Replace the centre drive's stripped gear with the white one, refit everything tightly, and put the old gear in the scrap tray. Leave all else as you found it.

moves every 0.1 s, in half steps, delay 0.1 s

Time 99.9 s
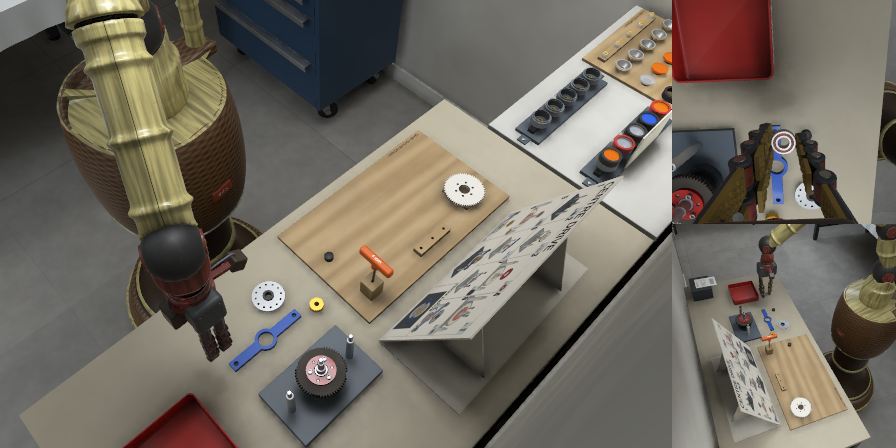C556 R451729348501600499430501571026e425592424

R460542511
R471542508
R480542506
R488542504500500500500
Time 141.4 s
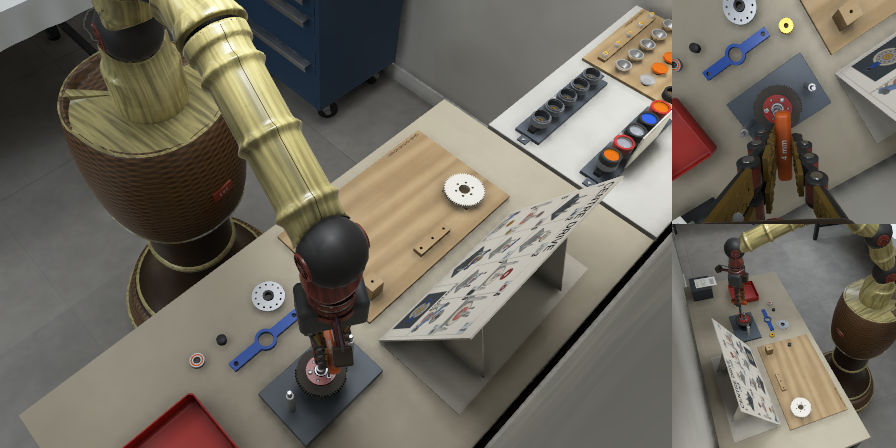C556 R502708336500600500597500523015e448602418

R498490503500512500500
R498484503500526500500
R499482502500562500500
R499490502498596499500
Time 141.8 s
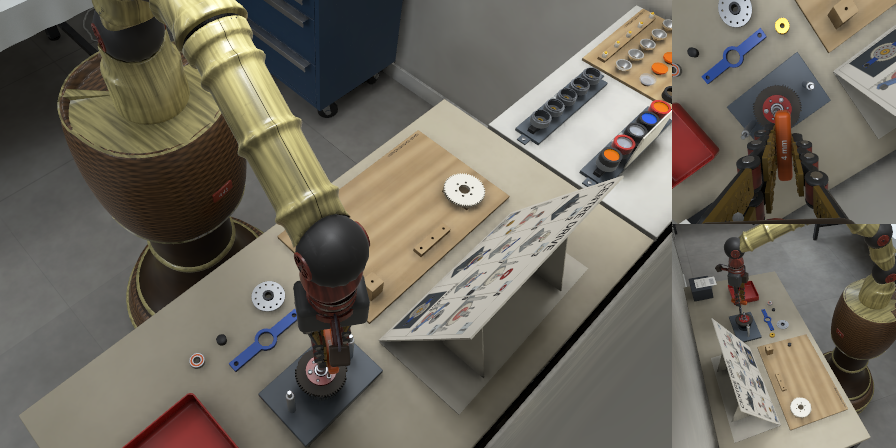C556 R502707336500600500599500515015e447601418

R499496502498616499500
R499498502500620500500
R499496502500620500500
R499496502500620500500
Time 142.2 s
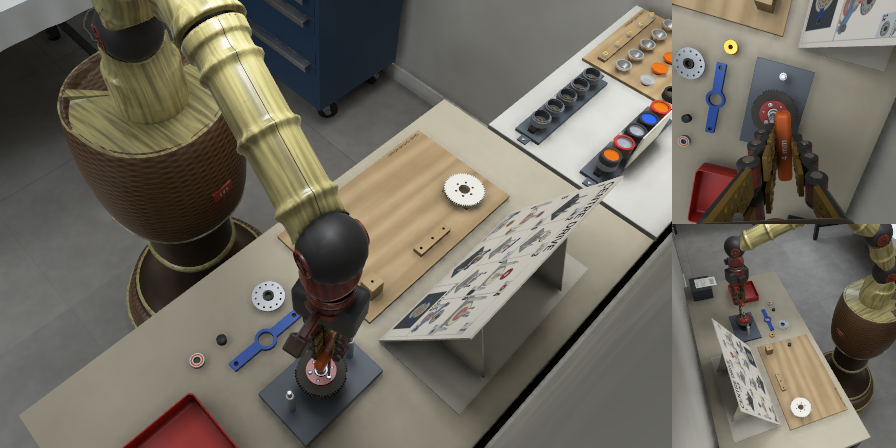C556 R502707336500600500583500444015e447601418

R498496503498618499500
R498496503498618499500
R498496503498620499500
R498496503500620500500
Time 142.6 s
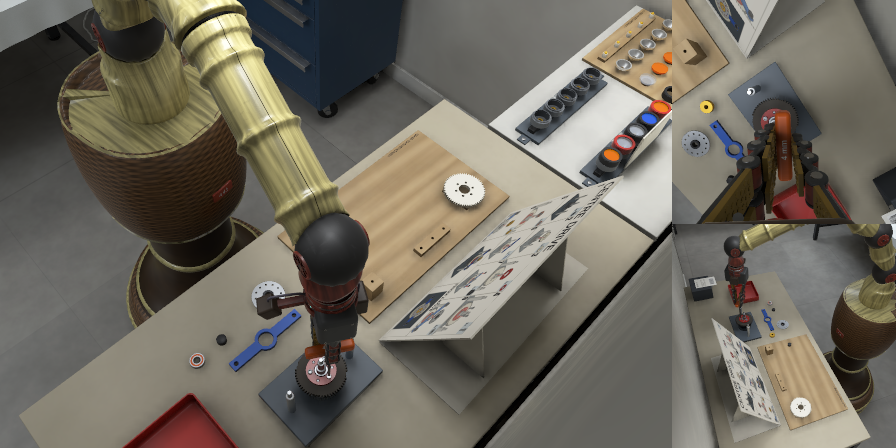C556 R502707336500600500514500401015e447601418

R498496503501620498500
R498498503501620498500
R498496503498620499500
R500496504500620500500
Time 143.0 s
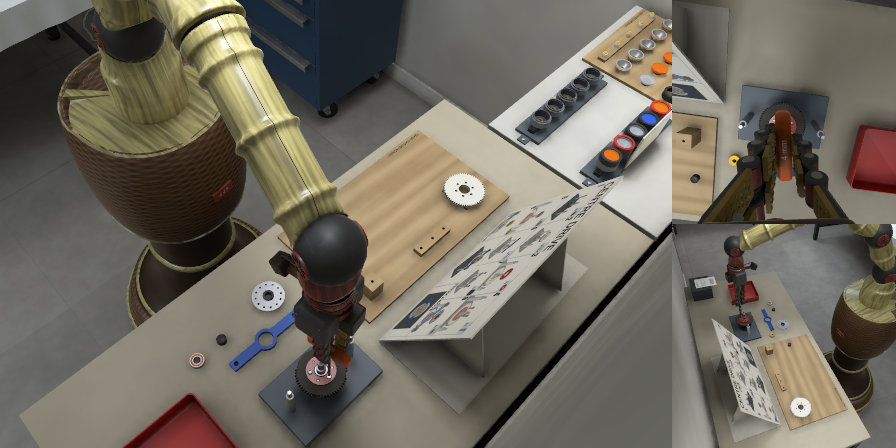C556 R502707336500600500427500432015e447601418

R500496504500620500500
R500498504500618500500
R500498504498618499500
R500496504498620499500
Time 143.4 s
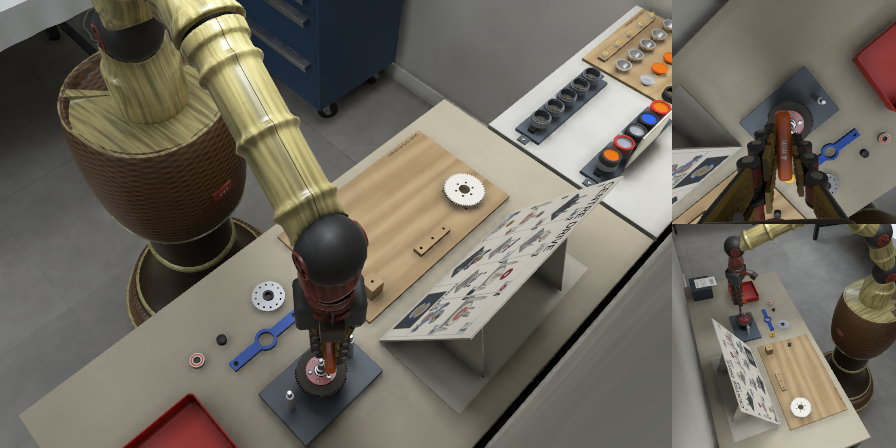C556 R502707336500600500400500509015e447601418

R500496504498620499500
R500496504500620500500
R500496504500620500500
R501496503498620499500
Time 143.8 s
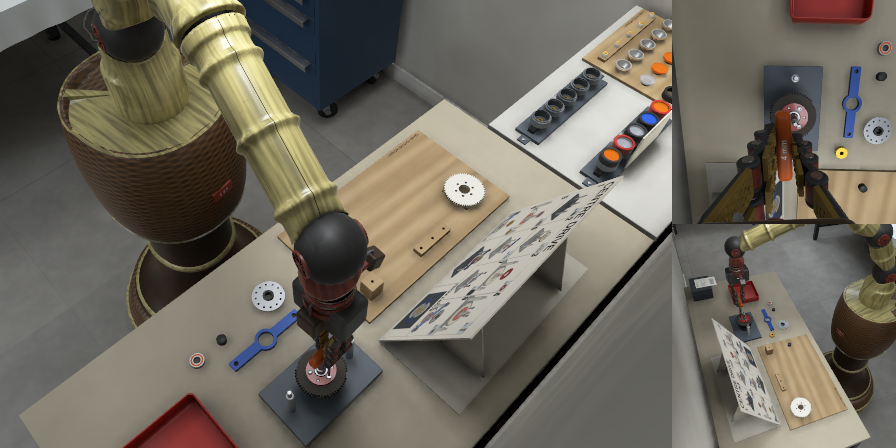C556 R502707337500600500441500581015e447601418

R501496503498620499500
R501496503498614499500
R499498502500590500500
R499500502500560500500
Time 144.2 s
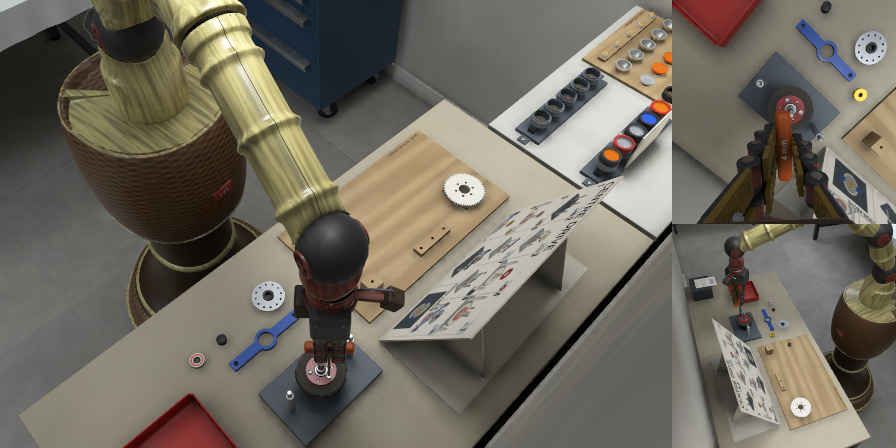C556 R502707337500600500510500600015e447601418

R498502503500530500500
R500504504
R500502504498502499500
hold
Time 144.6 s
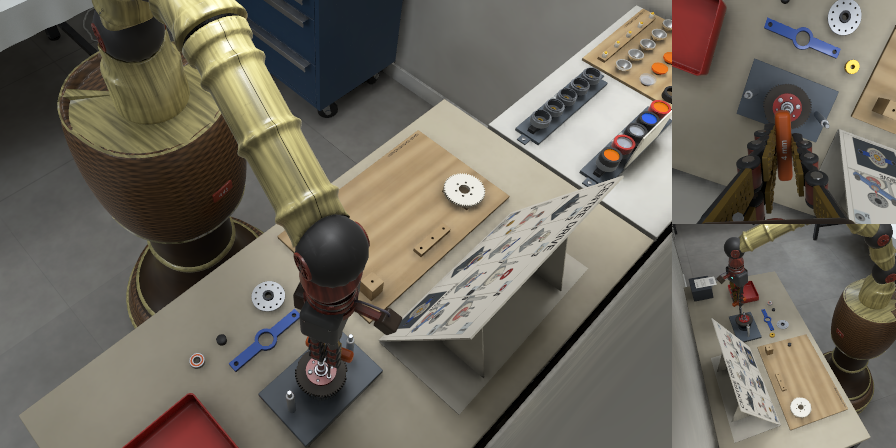C556 R502708337500600500537500593015e447601418

hold
hold
hold
R498498503500450500500
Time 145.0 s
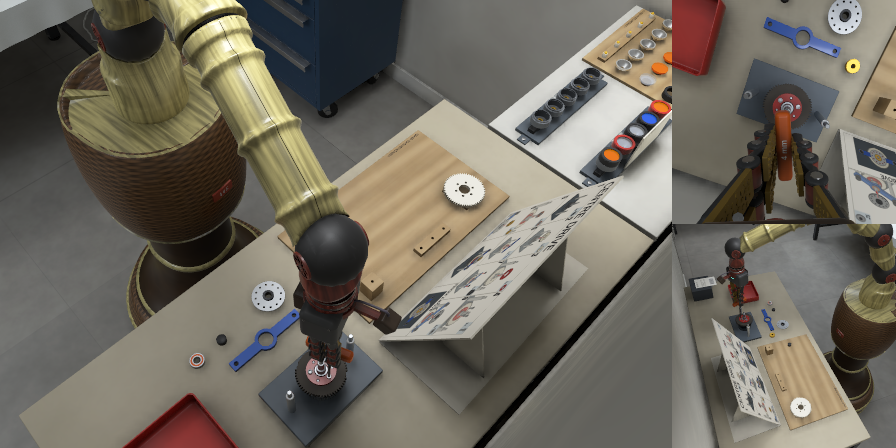C556 R502708337500600500537500593015e447601418

R498498503500402500500
R498498503502376501500
R498498503502376501500
R498498503502374501500
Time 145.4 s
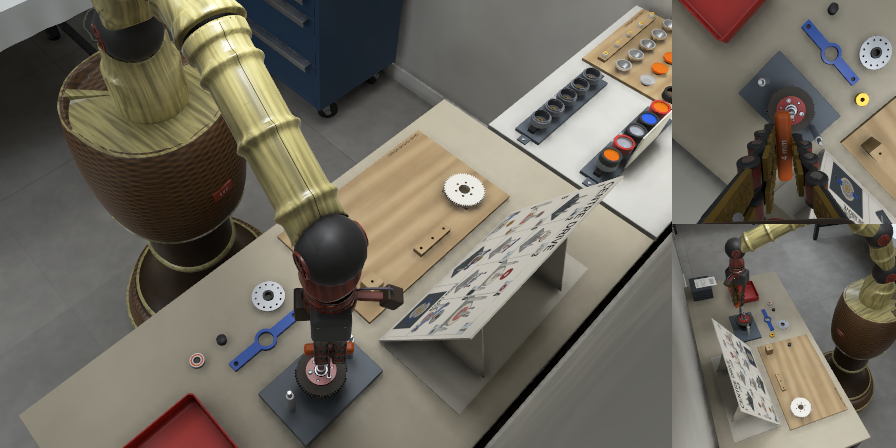C556 R502708337500600500473500596015e447602418

R498498503500374500500
R498498503500374500500
R499498502500376500500
R499498502502376501500
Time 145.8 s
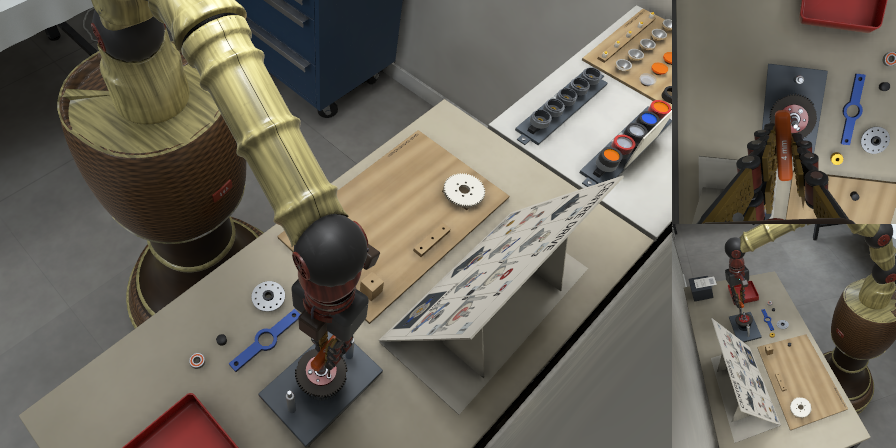C556 R502708337500600499408500539015e447601418

R499498502502374501500
R499498502500374500500
R499498502500374500500
R499498502500374500500
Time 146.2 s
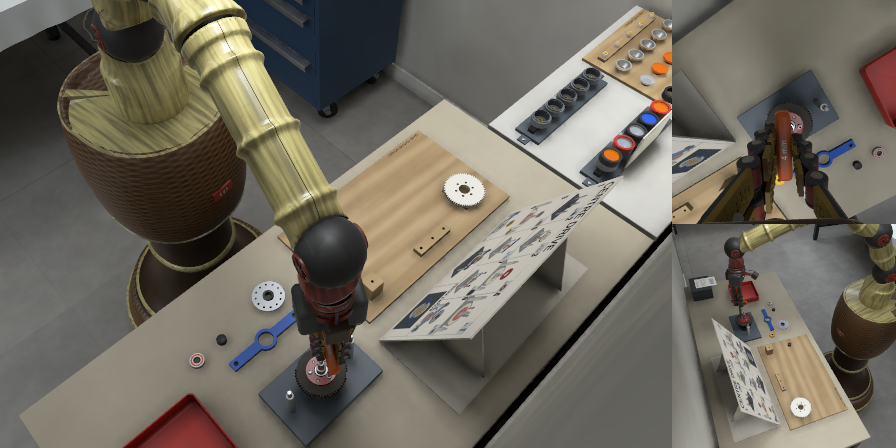C556 R502708336500600500407500464015e447601418

R501498503499374502500
R501498503499374502500
R501498503500374500500
R501498503502376501500
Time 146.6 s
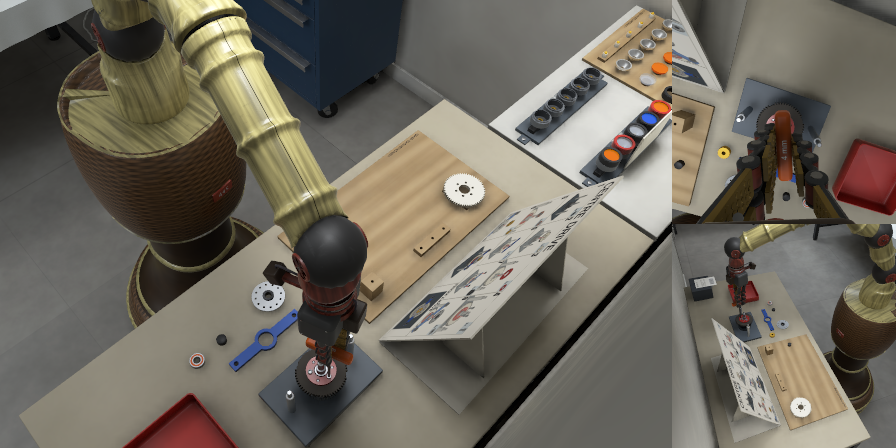C556 R502708336500600500469500405015e447602418

R501498503500376500500
R500498504500374500500
R500498504500374500500
R500498504500374500500
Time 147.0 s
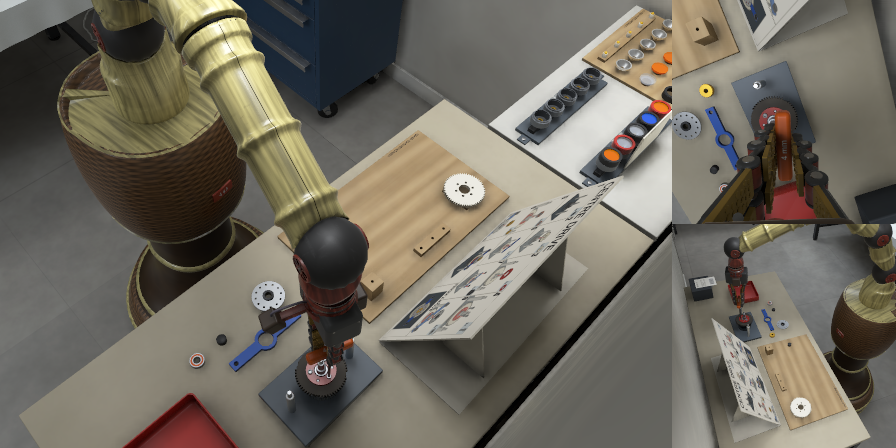C556 R502708336500600500554500416015e447602418

R500498504499374502500
R500498504500374500500
R500498504500384500500
R500498504500424500500
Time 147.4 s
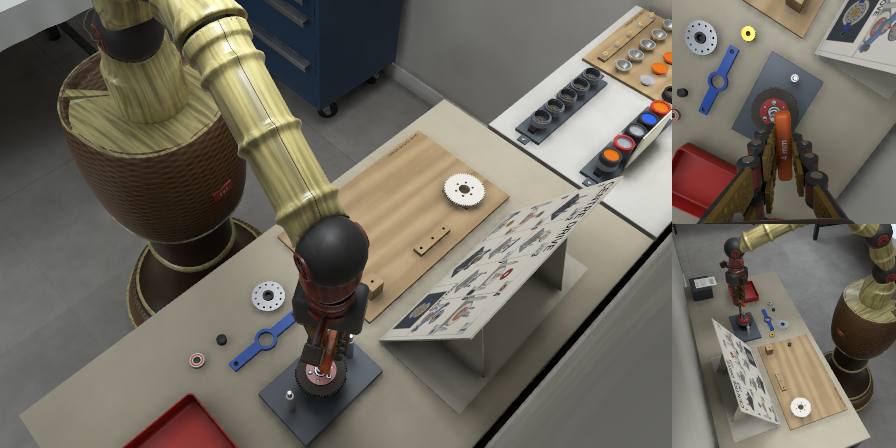C556 R502708336500600500599500489015e448602418

hold
R500498504500494500500
hold
hold
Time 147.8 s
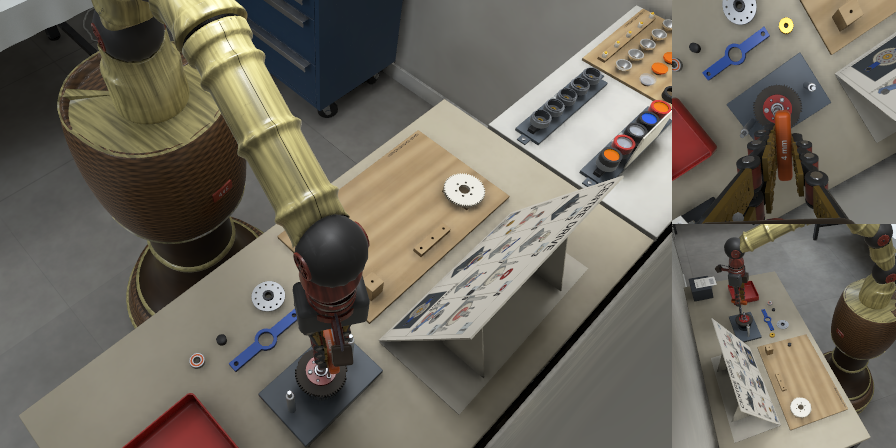C556 R502708336500600500597500523015e448602418

R498490503500512500500
R498484503500528500500
R499482502500562500500
R499488502500596500500
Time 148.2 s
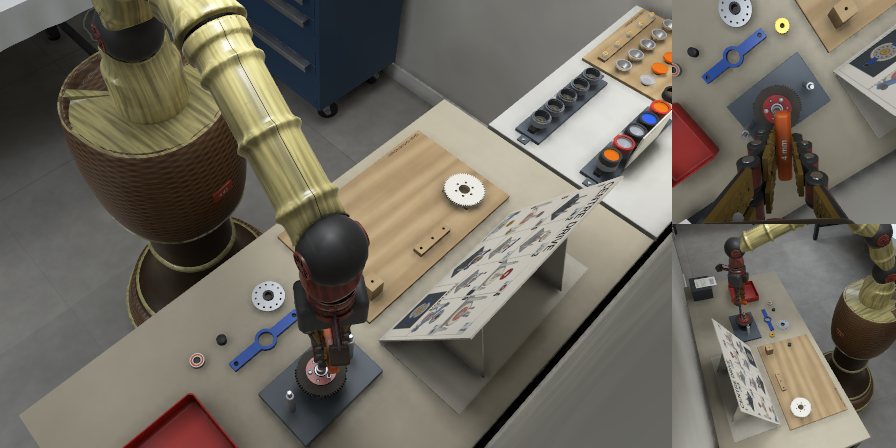C556 R502707336500600500599500510015e447601418

R499496502500616500500
R499498502498620499500
R499496502498620499500
R499496502498618499500
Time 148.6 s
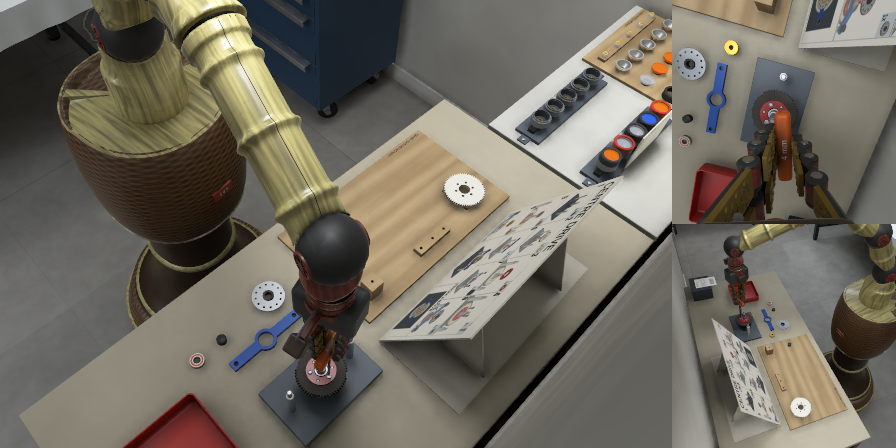C556 R502706336500600500583500444015e447601418

R498496503500618500500
R498498503500620500500
R499496502500620500500
R498496503498620499500
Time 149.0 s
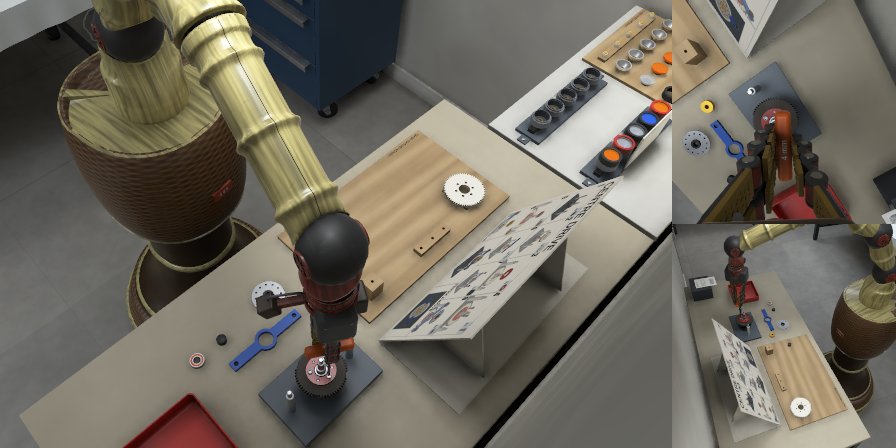C556 R502707336500600500503500400015e447601418

R498496503498620499500
R497496505499620497500
R500496504501618498500
R500498504500618500500
